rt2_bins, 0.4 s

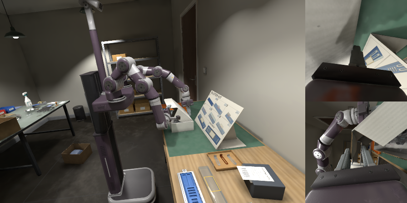R 429 -97 194, 37 93 8, 22 -1 -98, 36. L 606 9 79, 9 -30 -95, 100 3 9, 0. Base. Camera 304 -1129 618, 0 95 -32, 99 -3 -11

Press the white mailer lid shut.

0 129 128 137 128 171 128 159 128 128 128 128 128 128 255 128 128 128
